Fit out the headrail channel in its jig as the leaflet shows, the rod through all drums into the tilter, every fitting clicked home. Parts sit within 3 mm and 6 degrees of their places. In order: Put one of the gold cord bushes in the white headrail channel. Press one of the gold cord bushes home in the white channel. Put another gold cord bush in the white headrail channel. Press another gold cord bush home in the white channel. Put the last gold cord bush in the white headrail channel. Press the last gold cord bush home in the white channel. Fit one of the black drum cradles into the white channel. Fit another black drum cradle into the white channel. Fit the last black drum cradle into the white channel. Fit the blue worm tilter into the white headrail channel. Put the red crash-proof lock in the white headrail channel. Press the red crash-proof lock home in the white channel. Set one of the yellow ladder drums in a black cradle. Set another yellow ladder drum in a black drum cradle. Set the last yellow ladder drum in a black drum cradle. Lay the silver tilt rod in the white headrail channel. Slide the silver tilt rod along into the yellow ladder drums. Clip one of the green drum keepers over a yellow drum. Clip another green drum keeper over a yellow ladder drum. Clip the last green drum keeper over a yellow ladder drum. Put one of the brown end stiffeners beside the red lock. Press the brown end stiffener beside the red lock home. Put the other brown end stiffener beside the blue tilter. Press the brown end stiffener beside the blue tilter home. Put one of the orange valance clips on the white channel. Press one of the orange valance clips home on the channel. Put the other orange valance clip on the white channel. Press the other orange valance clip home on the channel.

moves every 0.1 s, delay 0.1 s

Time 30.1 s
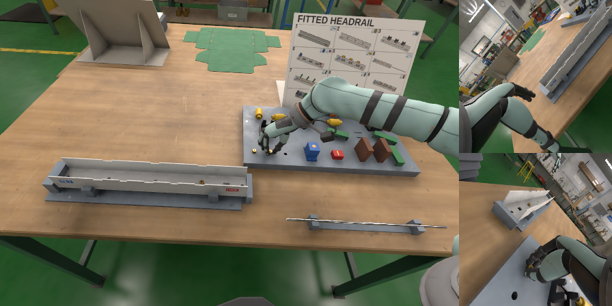C549 R533613350501600500400501503005t512529605i520546606m505548606e608558302 L391583289500600500487500401081t513510603i518411604m503410605e373524195 E482542

Rt501509497
hold
R500499499
Ri499496499
hold
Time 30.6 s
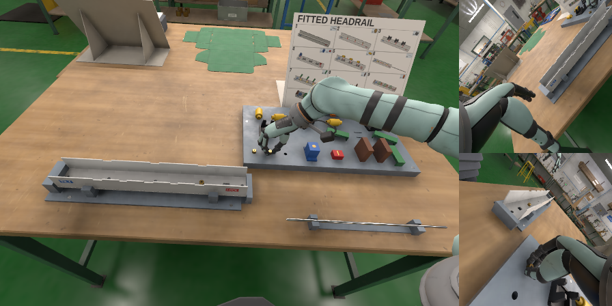C549 R533613350500600500400500503004t513531604i520547605m505548605e607558302 L391583289500600500487500401081t513510603i518411604m503410605e373524195 E482542

hold
hold
R500488499t501509497i499496498
R499474499e501486501
R493463497e499481503
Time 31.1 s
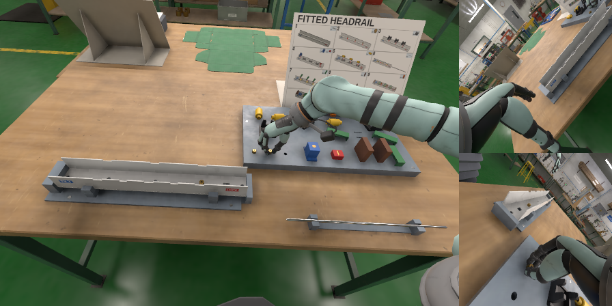C549 R532610350500600500400500503004t513531604i520547605m505548605e608554302 L391583289500600500487500401081t513510603i518411604m503410605e373524195 E482542

R483458493
R465468487m500495498
R449482481t501509497
R442491479
R440497478i499495498m499494497
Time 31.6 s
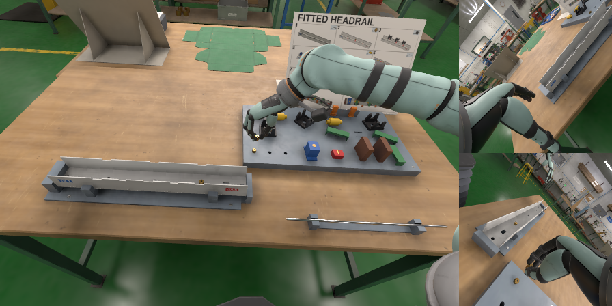C549 R514594344501600500400501503004t513531604i520547605m506548605e598550311 L391583288500600500487500401081t513510603i518411604m503410605e373524195 E482542

R439498477t501510496
R440498477
R440499477
R440499478
R441501478
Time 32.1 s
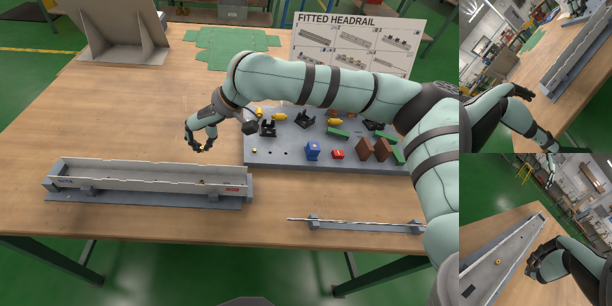C549 R481594332501600499400501503003t513531604i520547605m505548605e572553322 L391583288500600500487500401081t513510603i518411604m503410605e373524195 E482542

R445505479
R461516485
R478527491
R492529496
R499524499
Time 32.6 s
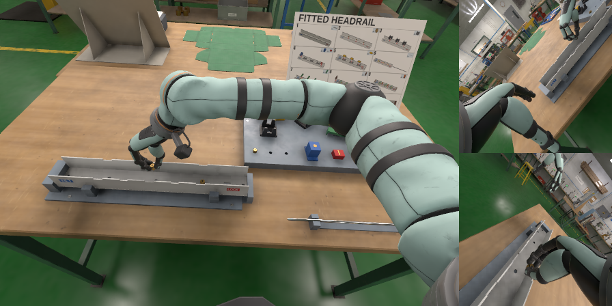C549 R459603324501600499400501503003t513531604i520547605m505548605e555560324 L392583288500600500487500401081t513510603i518411604m503410605e374524195 E482542

R502513500
hold
R501499499
hold
hold
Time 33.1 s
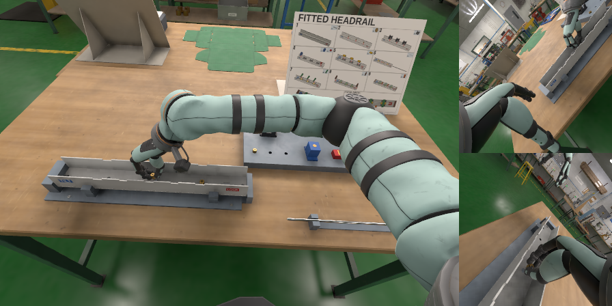C549 R458608324501600500400501503003t513531604i520547605m505548605e555562323 L391583288500600500487500401081t513510603i518411604m503410605e374524195 E482542

R502501499501500502500
R503504498501500503500
R502506499501500502500
R501507500
R501506499
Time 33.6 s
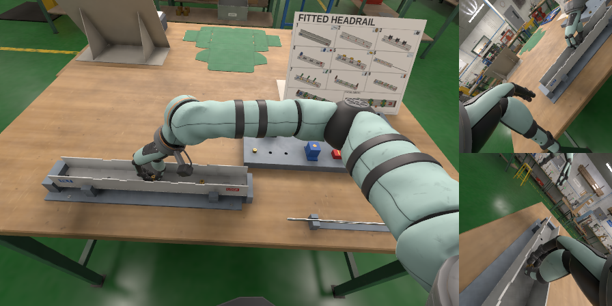C549 R458611324498600501400498503003t513531604i520547605m505548605e556565323 L391583288500600500487500401081t513510603i518411604m503410605e373524195 E482542

R501504499
hold
hold
Rt500505499i500498500m500498499
R501499499t500499500i500499500m500499500
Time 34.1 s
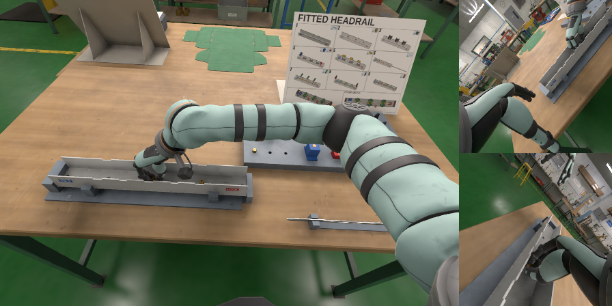C549 R458612324498600501400498503004t513531604i520547605m505547605e556566323 L391583288500600500487500401081t513510603i518411604m503410605e373524195 E482542

Ri500501500m500501500
R501499500t500499500i500502500m500502500
Rt500498500i500503500m500503500
R502497499t500498500i500503500m500503500
R501491499t500498500
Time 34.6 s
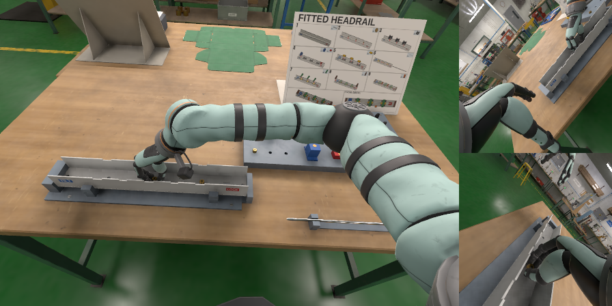C549 R459612324498600501400498503010t513528604i520550605m505551605e556565323 L391583288500600500487500401081t513510603i518411604m503410605e373524195 E482542

R499485500499500500500i500502500m500502500
R493489501494500499500t500499500i500502500
R487496502491500498500
R490500501494500499500t500499500
R497502500498500500500i500501500
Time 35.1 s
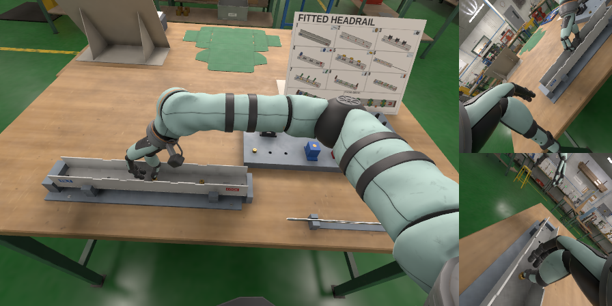C549 R454609324500600492400500503013t513527604i520552605m505553605e551563323 L391583288500600500487500401081t513510603i518411604m503410605e374524195 E482542

R502503500
R502503499
R501503499
R501505500
R501508500
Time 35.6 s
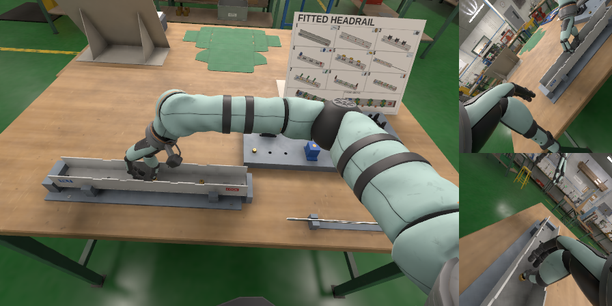C549 R454610325500600492400500504013t513527604i520553605m505553605e550564323 L391583288500600500487500401081t513510603i518411604m503410605e373524195 E482542

R500511500t499498501
hold
R501509500
R501506500
R501502499
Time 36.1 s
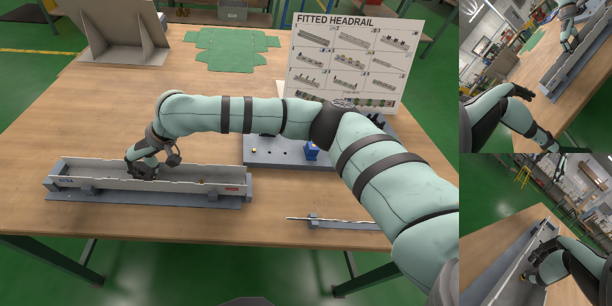C549 R454610325500600491400501504014t513526604i520553605m505553605e549564324 L391583289500600500487500401081t513510603i518411604m503410605e373524196 E482542

R502498499t499498501
R502494499t499498501
R502490499
R502488498t500501500
R502491498
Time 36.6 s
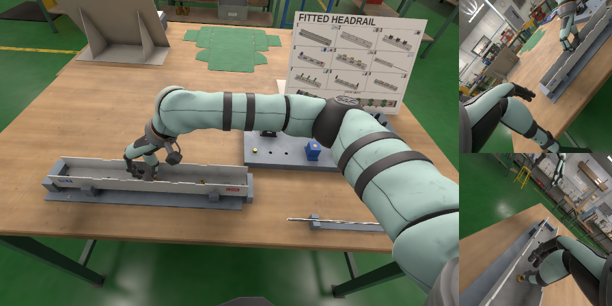C549 R454608324500600491400500504016t512524605i520553605m505553605e551563323 L392583288500600500487500401081t513510603i518411604m503410605e374524195 E482542

R501496499
hold
hold
hold
hold
R502498499
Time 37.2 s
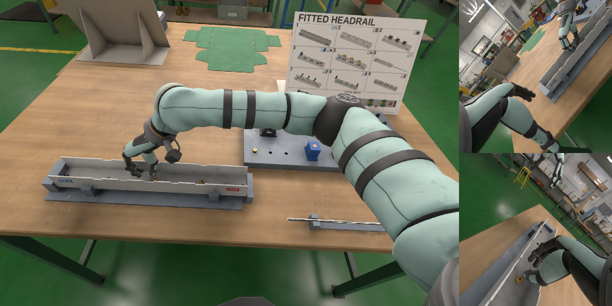C549 R454607324500600491400500503015t513525605i520553605m505553605e551562323 L392583288500600500487500401081t513510603i518411604m503410605e374524195 E482542

hold
R502499500
hold
hold
hold
R503483499
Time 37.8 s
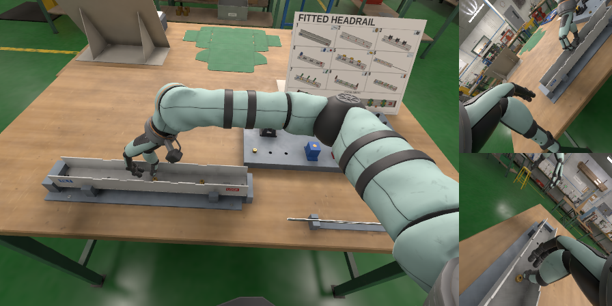C549 R454607324500600491400500503015t513525605i520553605m505553605e551562323 L391583288500600500487500401081t513510603i518411604m503410605e374524195 E482542

R509469502t500499499i500502500m500502500
R528472509e524481502
R548481517501500500500t500499500
R560489522502500500500
R565496524
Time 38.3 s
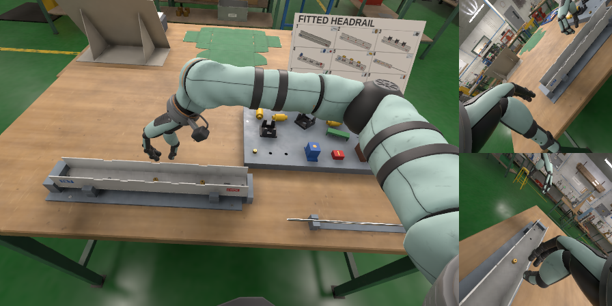C549 R469596330499600493400500504017t513524604i520555605m505554605e563555324 L392583288500600500487500401081t513510603i518411604m503410605e374524195 E482542

R566499524502499499500
R565499524503499499500
R564500523502500499500
R563502523502500499500
R556509520502500499500
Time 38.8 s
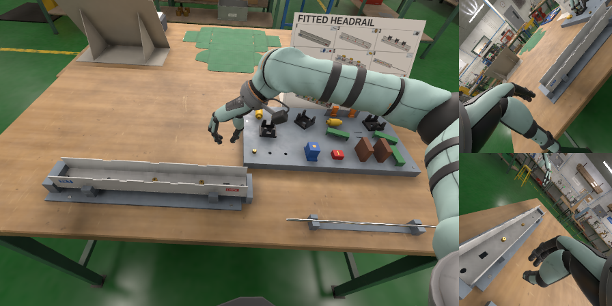C549 R508596345500600498400500503018t513524605i520555605m505554605e595553312 L391583288500600500487500401081t513510603i518411604m503410605e373524195 E482542

R546517517502500499500
R530523511
R514524504
R504515501
hold
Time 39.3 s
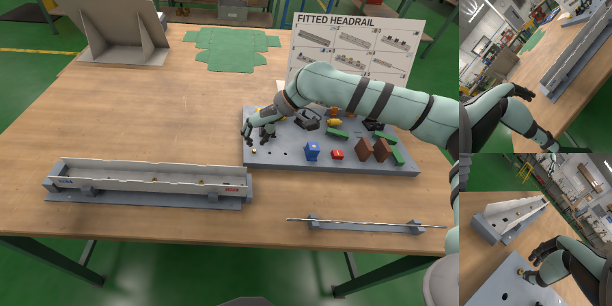C549 R522606351500600500400500503018t513524605i520555605m505554605e602557307 L391583288500600500487500401081t513510603i518411604m503410605e373524195 E482542

hold
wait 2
R501499499
R500499499
hold
R500499499
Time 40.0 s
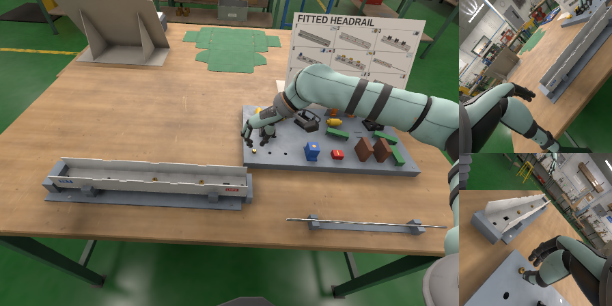C549 R522607351500600500400500503018t513524605i520555605m505554605e602557307 L391583288500600500487500401081t513510603i518411604m503410605e373524195 E482542

hold
hold
R500505499
R500512499
R501512499
R501508499
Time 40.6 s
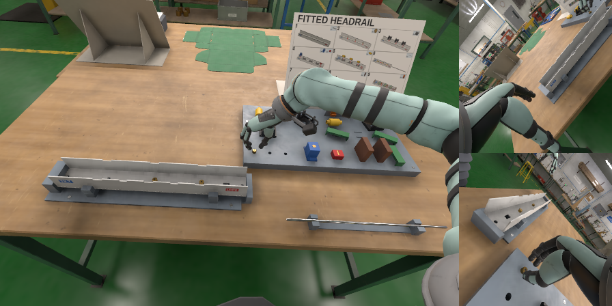C549 R522610351500600500400500503018t513524605i520555605m505554605e601559307 L391583288500600500487500401081t513510603i518411604m503410605e373524195 E482542

R500506499
R500504499
hold
R501499499
Rt500504500i500498500m500498500
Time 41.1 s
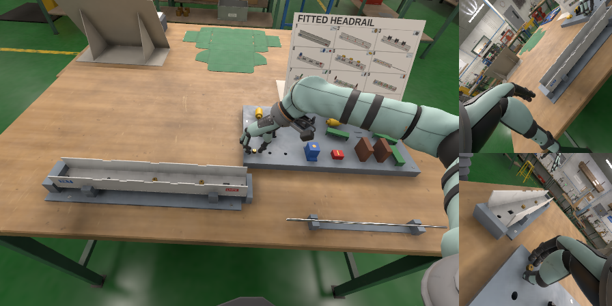C549 R522613351500600500400500503017t513525605i520555605m505554605e601561307 L391583288500600500487500401081t513510603i518411604m503410605e373524195 E482542

R500499499t500506500i500496500m500496500
Ri500496500m500496500
Rt500506500i500496500m500496500
Rt500506499i500496500m500496500
Rt500503499i500496500m500495500
Rt500500499i500495500m501500500
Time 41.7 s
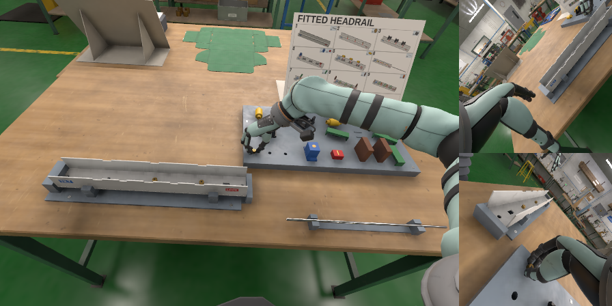C549 R521613351501600500400501503006t513530605i520549605m505549605e601561307 L391583289500600500487500401081t513510603i518411604m503410605e373524195 E482542

hold
Rt500506498i499499499m500498499
Rt501511497i499499499m499495498
Rt502512497i499498499m499494498
Rt501509498i499498499m500496498
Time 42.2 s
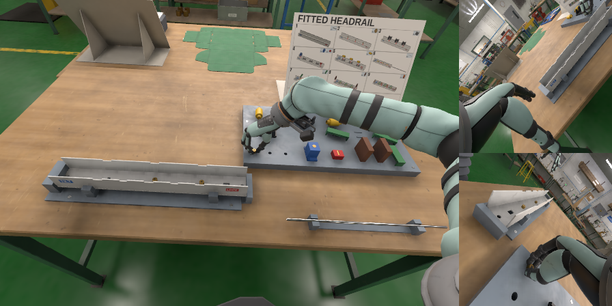C549 R521613351500600500400500503005t512531604i520547605m505549605e601561307 L391583289500600500487500401081t513510603i518411604m503410605e373524195 E482542

hold
R500500500i499497499
Rm500495498
hold
Rt501510497i499496499m499494498
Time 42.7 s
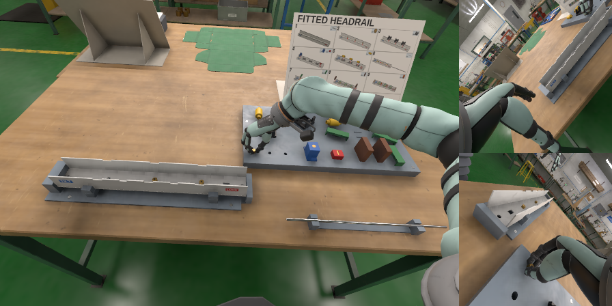C549 R521613351500600500400500503004t513531605i520548605m506549605e601561308 L391583289500600500487500401081t513510603i518411604m503410605e373524195 E482542

Rt501511496i499496498
hold
R501498499
R500488499
R499474499t500509497m500495498
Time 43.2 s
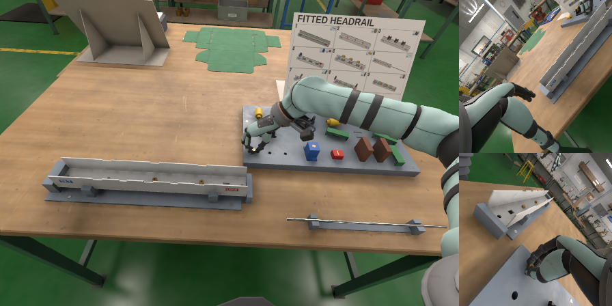C549 R522613351501600500400501503003t513532604i520548605m505548606e601560307 L391583289500600500487500401081t513510603i518411604m503410605e373524195 E482542

R492463496t500507498i500497499m501496498
R481458493
R463468489e479487516
R447482485e467495522
R439492483e460502523
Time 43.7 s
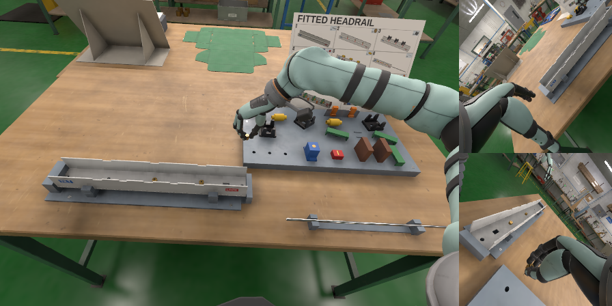C549 R509596348501600500400501503004t513531605i520548605m506549606e593553314 L391583289500600500487500401081t513510603i518411604m503410605e373524195 E482542

R437497482t500509497m499494497e455504522
R438498481500500501500t500510496i499496499
R438498480t500511496
R438499481
R438499481
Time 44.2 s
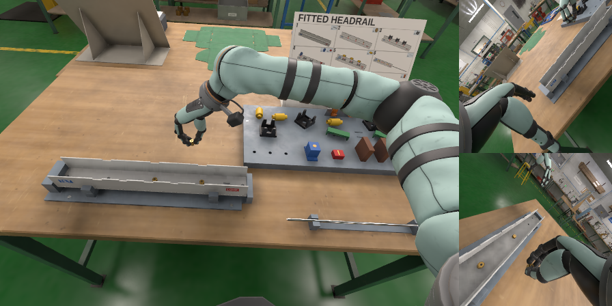C549 R474594337501600499400501503003t513532604i520548605m505549605e565554324 L391583288500600500487500401081t513510603i518411604m503410605e373524195 E482542

R438499482
R438499482
R439500482
R443505483
R459516487
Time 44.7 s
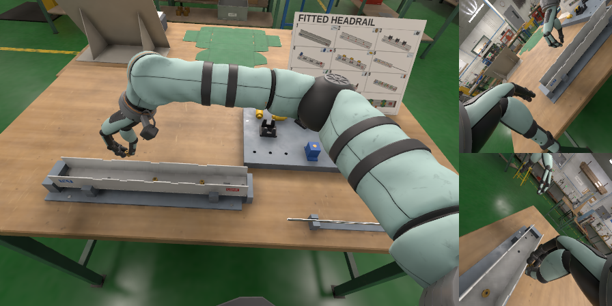C549 R439595328501600499400501503003t513532604i520548605m505549605e532554321 L391583288500600500487500401081t513510603i518411604m503410605e374524195 E482542

R477527492
R491528496
R499524499
R501513499t500508498
R502504500t500506498i499497499m500495498
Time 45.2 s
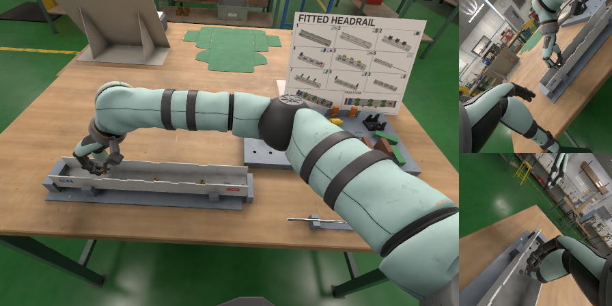C549 R430608325501600499400501503003t513532604i520548605m505549605e526561318 L392583288500600500487500401081t513510603i518411604m503410605e374524195 E482542

Rt500507498
Ri499498499
R501498499
hold
hold
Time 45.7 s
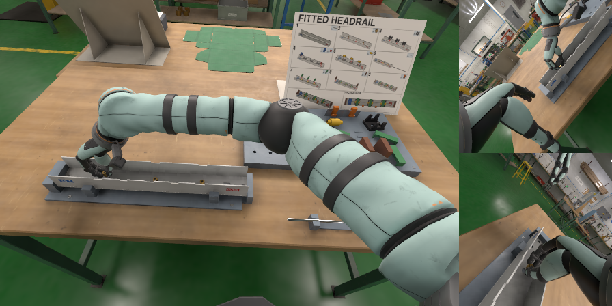C549 R430609325500600500400500503004t513531605i520548605m505549605e526562318 L392583288500600500487500401081t513510603i518411604m503410605e374524195 E482542

R502497500
hold
hold
hold
R502501498501500501500
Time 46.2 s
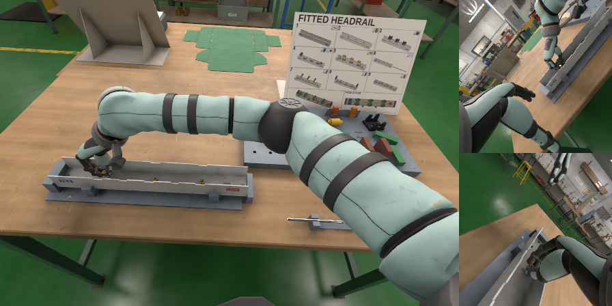C549 R430608325500600500400500503004t513531605i520548605m505549605e526561318 L392583288500600500487500401081t513510603i518411604m503410605e374524195 E482542

R503504498501500503500
R502507499
R501508499
R501506499
R501504499
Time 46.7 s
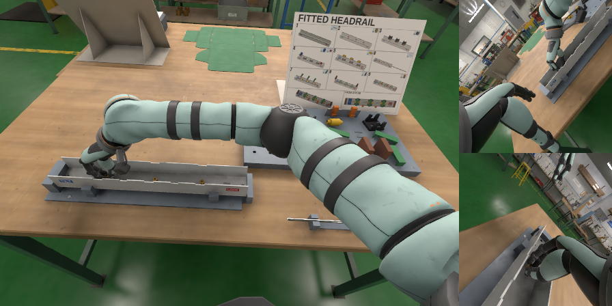C549 R430612325498600501400498503004t513531605i520548605m505548605e527564318 L392583288500600500487500401081t513510603i518411604m503410605e373524195 E482542

hold
Rt500509497
Rt500510497i500497500m500495498
Rt501511496i500496499m500494497
Rt500508497i500497499m500496498
R501500499t500503499i499500499m500498499
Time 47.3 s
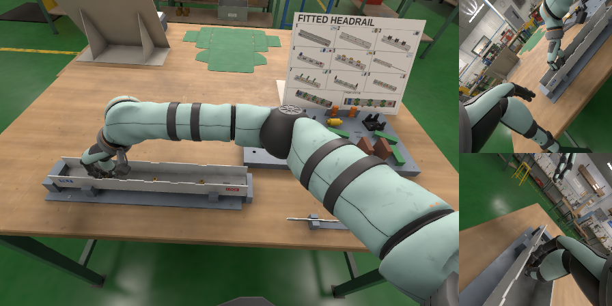C549 R430612325498600501400498503004t513531605i520547605m506548605e527565318 L391583288500600500487500401081t513510603i518411604m503410605e373524195 E482542

R501499499t500499500i499501500m500501500
Rt500499500i500502500m500501500
Rt500498500i500503500m500502500
R502499499t500498500i500503500m500503500
R502497499t500496500i500504500m500504500
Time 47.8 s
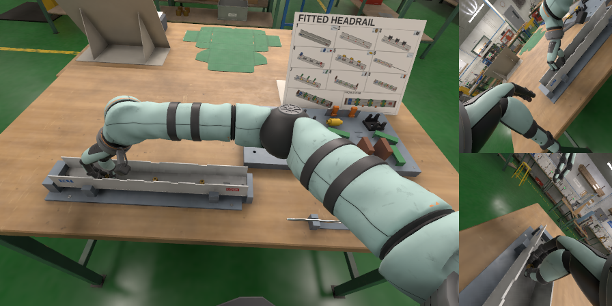C549 R430612325498600501400498503008t512529604i520549605m506550605e527565318 L392583288500600500487500401081t513510603i518411604m503410605e374524195 E482542

R501491499i500502500
R500485500t500497500m500501500
R493488501495500499500t500499500
R487495502491500498500i500501500
R491501501493500498500
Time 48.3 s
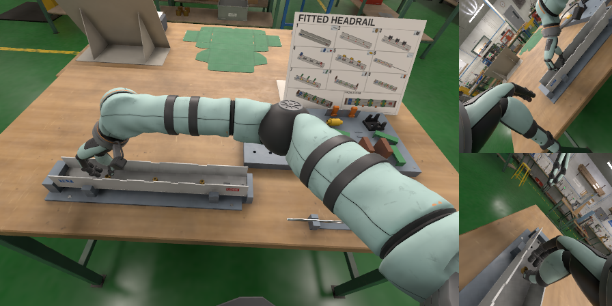C549 R427608325499600495400499503015t512525605i520552605m506553605e522563316 L392583288500600500487500401081t513510603i518411604m503410605e373524195 E482542

R498502500
R501503499i500500501
R502503499
R502503499
R501505499
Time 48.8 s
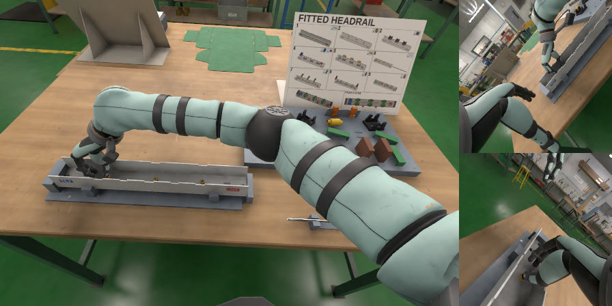C549 R426610325500600491400500503015t512526604i520553606m506553605e520564315 L392583288500600500487500401081t513510603i518411604m503410605e373524195 E482542

R501508500
R501511501t501500500
hold
hold
R500506500t501500501
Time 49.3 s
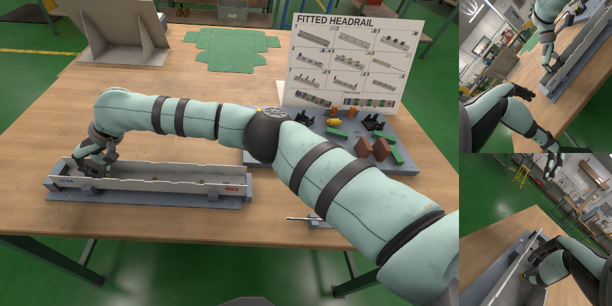C549 R425611326501600491400501503014t513526604i520553606m506553605e519564315 L391583289500600500487500401081t513510603i518411604m503410605e373524196 E482542

R501502499500500501500
R501498499
R501494499
R502490498
R503487498t499500500e501491502
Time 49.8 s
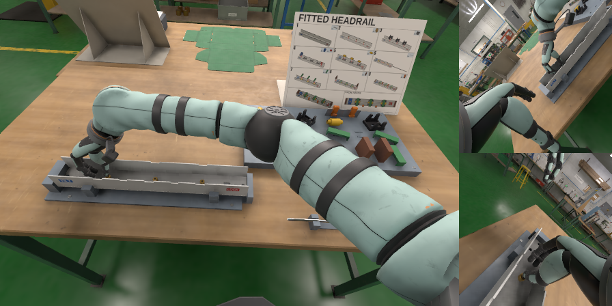C549 R426609325500600491400501503015t513526605i520553606m506553605e521563315 L392583288500600500487500401081t513510603i518411604m503410605e374524195 E482542

hold
R501496499
hold
hold
R503484500
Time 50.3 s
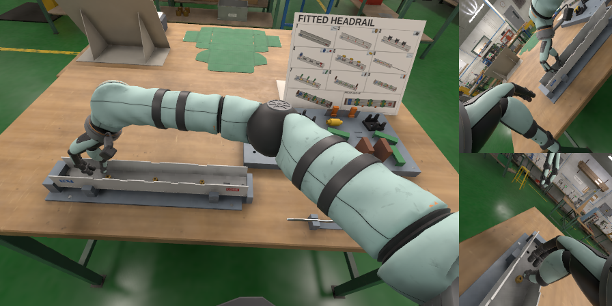C549 R426607325500600491400500503014t513526605i520553606m506553605e521561315 L392583288500600500487500401081t513510603i518411604m503410605e374524195 E482542

R509470502500501500500t500498500i500502500m500502500
R527471510500505500500t500492500i500508500m500508500
R546480518501511500500t500487500i500513500m500513500
R558489523501518499500t500484500i500516500m500516500
R562496525500523498500t500487500i500513500m500512500
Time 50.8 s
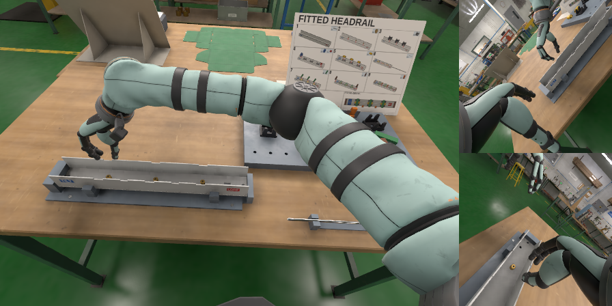C549 R440596332499600493401500516034t512516605i520563606m506563605e540553323 L392583288500600500487500401081t513510603i518411604m503410605e374524195 E482542

R562498525500526498500
R562499524500529498500
R563499524501531498500
R563499525501532498500
R563500526501532498500
